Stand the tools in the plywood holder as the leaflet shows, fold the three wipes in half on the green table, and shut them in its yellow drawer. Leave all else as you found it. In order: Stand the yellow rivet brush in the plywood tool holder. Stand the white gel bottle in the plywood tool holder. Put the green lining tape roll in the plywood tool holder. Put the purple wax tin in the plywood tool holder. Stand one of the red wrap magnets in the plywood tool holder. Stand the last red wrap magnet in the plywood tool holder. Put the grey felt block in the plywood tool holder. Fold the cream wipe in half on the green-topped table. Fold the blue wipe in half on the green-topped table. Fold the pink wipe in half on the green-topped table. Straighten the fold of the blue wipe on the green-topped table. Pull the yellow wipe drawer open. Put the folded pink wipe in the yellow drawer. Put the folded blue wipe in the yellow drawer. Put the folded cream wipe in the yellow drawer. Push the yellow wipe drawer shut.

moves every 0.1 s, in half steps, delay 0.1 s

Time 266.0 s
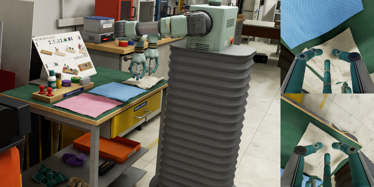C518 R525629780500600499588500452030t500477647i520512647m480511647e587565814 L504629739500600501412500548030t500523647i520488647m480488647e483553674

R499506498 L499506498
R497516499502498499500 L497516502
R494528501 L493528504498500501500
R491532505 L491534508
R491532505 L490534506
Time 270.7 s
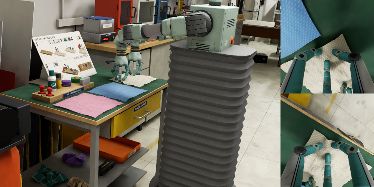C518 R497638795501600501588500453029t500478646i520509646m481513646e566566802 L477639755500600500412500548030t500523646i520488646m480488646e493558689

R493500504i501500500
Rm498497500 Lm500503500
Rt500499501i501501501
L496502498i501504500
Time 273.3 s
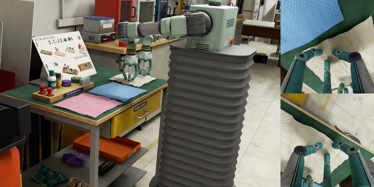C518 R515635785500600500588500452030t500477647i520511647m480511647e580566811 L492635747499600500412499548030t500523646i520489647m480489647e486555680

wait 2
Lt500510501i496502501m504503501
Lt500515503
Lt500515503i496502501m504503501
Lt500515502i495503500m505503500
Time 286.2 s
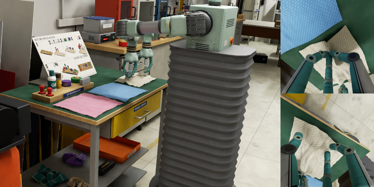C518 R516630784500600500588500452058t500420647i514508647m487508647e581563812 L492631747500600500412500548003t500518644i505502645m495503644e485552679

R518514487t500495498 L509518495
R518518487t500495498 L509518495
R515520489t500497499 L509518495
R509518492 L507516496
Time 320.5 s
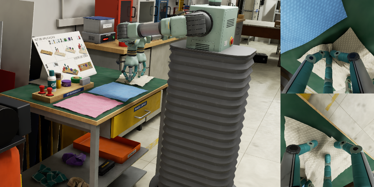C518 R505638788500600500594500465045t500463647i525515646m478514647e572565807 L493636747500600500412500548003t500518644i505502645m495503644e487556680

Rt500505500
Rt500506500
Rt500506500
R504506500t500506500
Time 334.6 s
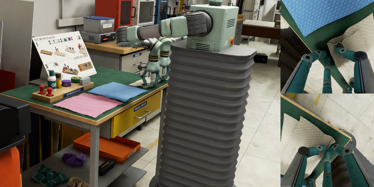C518 R544639768500600500588500452000t500488644i506504643m496503642e595568815 L525639730500600501412499547024t500538646i509495647m490494647e485560676

Li501499500
Li502499500
Lt500506500
Li501500500
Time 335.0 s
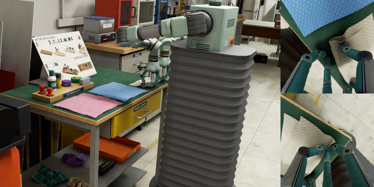C518 R544639768500600500588500452000t500488644i506504643m496503642e595568815 L525639730500600501412499547030t500545646i510494646m490494647e485560676

hold
Li499501500
Rt500489501i503502503m494503504
Rt500488502 Li499501501m499500501
Rt500487502i503502503
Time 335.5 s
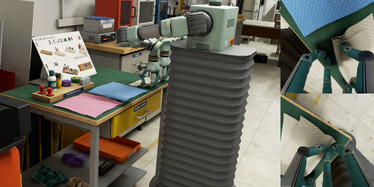C518 R544639768500600500588500452004t500485644i508504644m494503644e595568815 L525639730500600500412500547031t500548646i510494647m490494646e485560676

Rt500485503i502501502 Li499502501
Rt500485503m497502502 Li499502500
Rt500484503m497502502
Rt500484502i502501502m499501501 Li501500499m501500499
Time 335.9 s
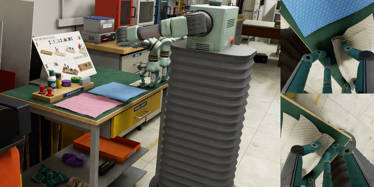C518 R544639768500600500588500453017t500473645i510506646m490506646e595568815 L525638730500600500412500547032t500550646i509494647m489494647e485560675

Rt500484502i501500501m498501501 Li502500499
Rt500484501 Li503499499
R500502500t500487500i501500499m499500500 Lm501500499
Li501500500
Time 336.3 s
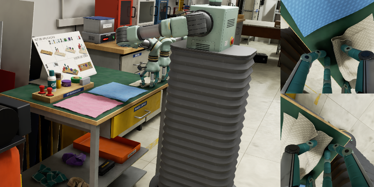C518 R544639768500600500588500453028t500457646i510506647m490506647e595568815 L525639730500600500412499547033t500549646i512494646m490494646e485560676

Rm500500499 Li499500500
Li498501501m499500501
Ri500500501m501499500 Li497501501
R500498500t500516501i512508501m488507501 L501500497t500482500i511493501m486492501
R500490500t500521501i515509501m485509501 L499492498t500476500i520488499m483490500
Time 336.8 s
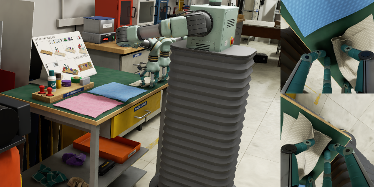C518 R544639768499600500588500453030t500454646i511506646m490506646e595568815 L525639730500600500412499547033t500549646i511494647m490494647e485560676

R502482499t500523500i516509500m486508500 L501482497t500475499i523486498
R505470497t500517499i508504500 L502470496t500482498i512493499
R502460496t500504499 L502460496t500496499i502499500
R502460496t500495500 L501462497t500506501i497502501
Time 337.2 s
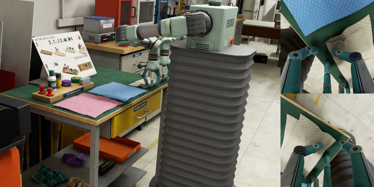C518 R544636768500600500588500452037t500479646i526515647m475514647e595567815 L525636730500600500412500547042t500522646i531482646m474485646e485559675

R501468497t500492500 L501468497t500509501
R501480497 L501480497
hold
hold
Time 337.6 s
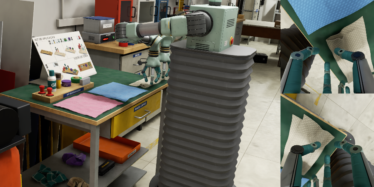C518 R544631768500600500588500452042t500471646i526515647m475515647e594564816 L525631730500600500412500547046t500530646i527484646m473484646e484555676

hold
R497496499t500504500i496498500m503498500 L498498501t500496500i497502500m503502500
R495496503t500511500i489494500m510494500 L495498503t500488500i490506500m510506500
R490496506t500511500i489494500m510494500 L490498506m510506500
R487498510t500505500i495497499m505497500 L486496508t500489500i490506500m510506500
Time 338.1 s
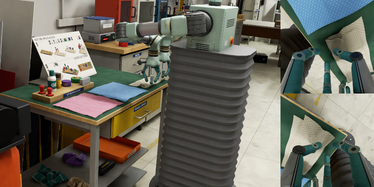C518 R543631769500600500588500452026t500480646i518511647m481511647e594564816 L524631731500600500412500547030t500522647i521488647m480488647e484555676

R485498513t500505498i492495496m507496497 L481496511t500497499i496502499m504502499
R482498517t500503500i497498500m503498500 L477496513t500491497i489506495m511506495
R479496519t500505498i493496497m507496497 L474498515t500499499i498501499m502501499
R477496520501500502500t500510495i487493493m513492492 L473498518t500493497i491505496m509505496
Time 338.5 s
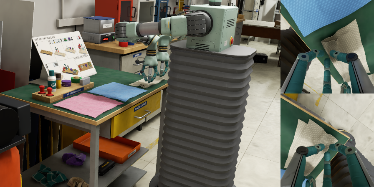C518 R540631772500600500588500452014t500484646i513507645m487508646e594563816 L520631733500600500412500547011t500514645i512493644m489493644e484554676

R475496521t500500501i501501501m500500501 L470498520t500502502i502499503m498499503
R475496521t500502500i497499499m503498499 L470498520t500498500i498502499m503502499
R475496521t500505498i492496496m508496496 L469496518t500492496i490506494m510506494
R475496524t500497502i504502503m496503503 L469496518t500502501i502499501m497499501
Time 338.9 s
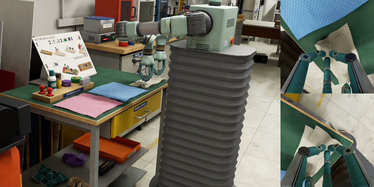C518 R536631775499600500588500452005t500488645i508505644m491505644e593563816 L516631737500600500412500547008t500513645i511494644m490494645e484554676

R475496524i507504504m494504504 L469496518i505497503
R476498523 L472498519m493496504
R477502520t500498501 L473500518i503498502
R480506518 L475504517
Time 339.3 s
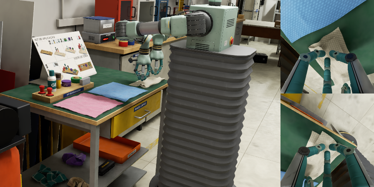C518 R532631780499600500588500452013t500485647i513507646m488507646e592562816 L511631740500600500412500547013t500515646i513493646m487493646e484553677

R485510513 L481510511
R491512508 L490514506
R496512500 L496514500
R499510498 L499510498
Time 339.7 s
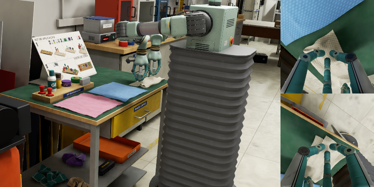C518 R529633782499600500588501452014t500484647i513508647m487507647e590562816 L507633742500600500412500547015t500516646i513492646m487493646e485554678

L501506497
hold
R501498497
hold
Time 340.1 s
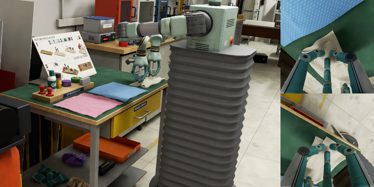C518 R529634782499600500588501452015t500484647i513508647m487507647e590563815 L507634742500600500412500547015t500516646i513492646m487493646e485555678

hold
R501500497 L501500497
R501506497 L501506497
R501512497 L501512497
R501516497 L501516497
R502514499 L501514497
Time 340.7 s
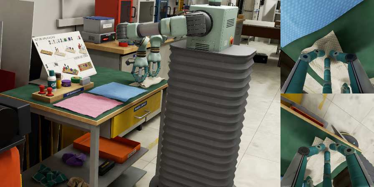C518 R529636782499600500588501453015t500484647i513508647m487507647e590564815 L507636742500600500412500547015t500516646i513492646m487493646e486556678

R502512499 L501512497
R502508496 L501508497
R502506496 L501506497
hold
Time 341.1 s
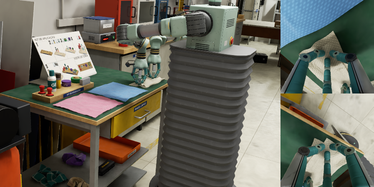C518 R529638782499600500588501452014t500484647i514508647m487507647e590565815 L507638742500600500412500547015t500516646i513492646m487493646e486558678

L501502497
R501502497
Rm499501500
hold
Lt500500501
hold
Rm499500501 Li500500501m500499501
hold
R500500496i500499500
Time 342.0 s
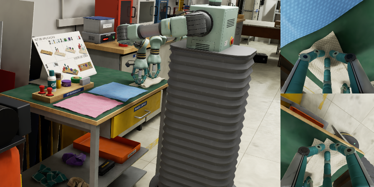C518 R529638782499600500588501452015t500485647i514508646m487508646e590566815 L507638742500600500412499547014t500515647i513492647m487492647e486558679

R498500497 L498502497
R494500497m498500500 L493502495
R488500495 L490500494t500501500m499500500
R484500496 L484500493
R479500496i499499500m498500501 L480500493
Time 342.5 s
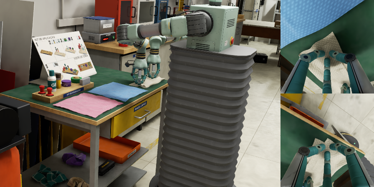C518 R528638782499600500588501452014t500485646i514508646m487508646e590566814 L506638742500600500412500547014t500515647i512492647m486492647e486558678

R476500495 L477500492i502501500
R474498494 L477500492
R475500496 L477500492i503501500m501501499
R476500495t500498501 L477500492
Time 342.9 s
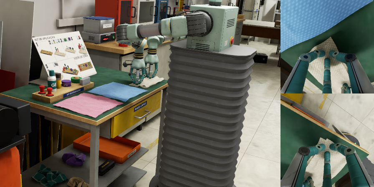C518 R524638782500600500588500452015t500485646i513508647m486508647e586566813 L503638742500600500412500547014t500515646i513492646m486492647e485557677

R479500496 L480500493t500502501
R482500497 L484500493
R486500496 L487502494t500503501
R489500497m500499500 L490502494i502500501m500500501
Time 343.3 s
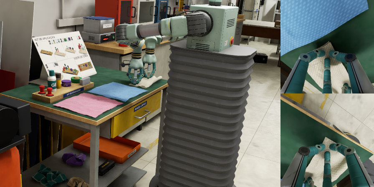C518 R521638782500600500588500452015t500485647i513508646m486508647e583566812 L500638741500600500412500547014t500515646i513493646m487493646e485557675

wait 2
Ri501499500 Lt500503501
Ri501499501
hold
Rt500498500
R499494498t500489500i509503500m491504500 L496496498t500512501i511495501m492495499
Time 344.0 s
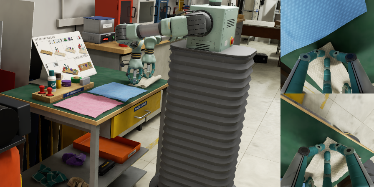C518 R520638781499600500588501452015t500484647i513508647m487508647e583566812 L499638741500600501412500547015t500516646i513492646m487492647e484557675

R499486498t500483500i515506500m486507500 L498488497t500518501i516492501m486492499
R499472498t500487500i516507500m486507500 L497474495498502501500t500518500i518491500m485492499
R500454496t500496500i510506500m494504500 L500456496t500507499i514493500m493496500
R497446483502502499500i501502500m500501500 L495446484t500498500i501499500m499500501
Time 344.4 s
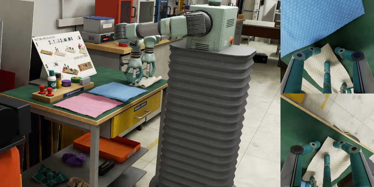C518 R520636782499600500588501453043t500469647i526513647m474514647e582565812 L499636741500600500412500547046t500533647i528485647m475485646e484556675

R490450462t500503500i497500500 L489448465t500495500i495502500m502501501
R478462439 L477462440t500496500
R470478420t500501500 L468478421
R466488409 L462490411t500499500
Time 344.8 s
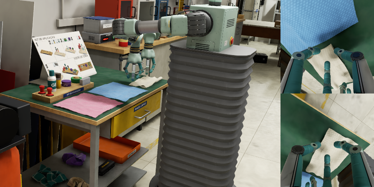C518 R518629776500600501588501452040t500472647i525514647m476514647e579561812 L496629735499600500412500548042t500529647i526486647m475486647e481550671

R466496404500502500500 L461496405500502500500
R465498403 L463498404
R466498402 L463498404
R466498402 L463498404500502500500
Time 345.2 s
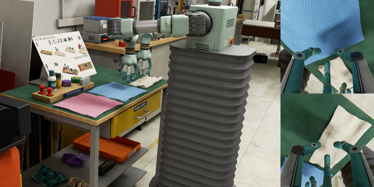C518 R511628758500600501587500451040t500472647i524514647m476514647e565563802 L489628717499600500413500549040t500528647i525486647m476486647e475548652

R465498403 L461498405
R466498404500502500500 L461498405
R466496404 L462498406
R466496404 L462498406
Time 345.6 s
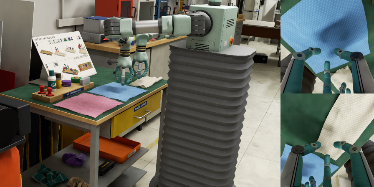C518 R506628744500600501587500450040t500472647i524514647m476514647e556565795 L483628704499600500413499549040t500528647i525486647m476486647e474547640

R466496404 L462496406500502500500
R467498406 L463496408
R470498411 L466498413
R473506425 L471506426
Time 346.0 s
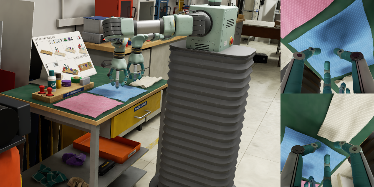C518 R499628728500600501587500450040t500472647i524514647m476514647e546566783 L476628688500600501413499550040t500528647i525486647m476486647e475545624

R480518442498502501500e469504446 L479518443498502501500
R488528463e482510462 L488528463
R496530481 L494530482
R501524495 L499524494
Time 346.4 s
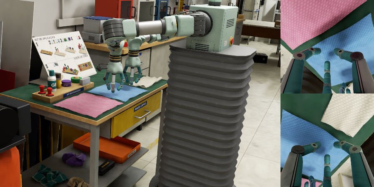C518 R496632718500600500586500449040t500472647i524514647m476514647e540567772 L472632678499600500414500551040t500528647i525486647m476486647e477546614

R503514501 L502512499500500500500
hold
hold
L503498501
hold
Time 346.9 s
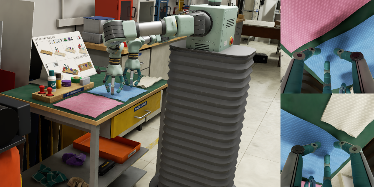C518 R496634718500600500586500449040t500472647i524514647m476514647e540568772 L472634678500600500414500551040t500528647i525486647m476486647e477547614

hold
hold
L504496502
R505498504 L503496505
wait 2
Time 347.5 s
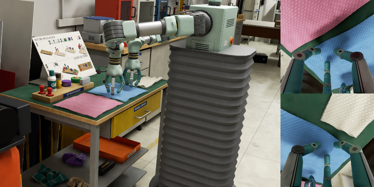C518 R496634718500600500586500449040t500472647i524514647m476514647e541568772 L472634679500600500414500551040t500528647i525486647m476486647e477547614

L504496502
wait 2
Lt500503500
Lt500513501
Lt500513501
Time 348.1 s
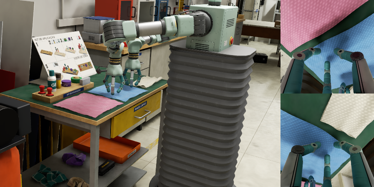C518 R496634718500600500586500449040t500472647i524514647m476514647e541568772 L472634679500600500414500551041t500530647i525486647m476486647e477547614

Lt500513500
Lt500512499
Lt500509499
hold
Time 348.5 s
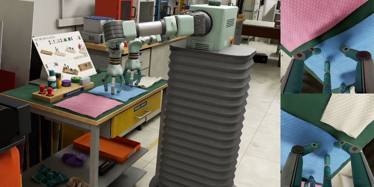C518 R496634718500600500586500449040t500472647i524514647m476514647e541568772 L472634679500600500414500551053t500547647i525486647m476486647e477547614

hold
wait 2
Rt500487501
hold
Rt500487500
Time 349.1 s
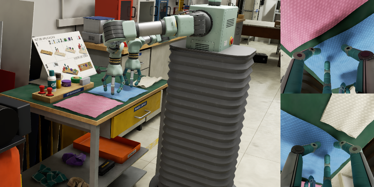C518 R496634718500600500586500449044t500466647i524514647m476514647e541568772 L472634679500600500414500551055t500550647i525486647m476486647e477547614

Rt500488499
Rt500490499
hold
hold
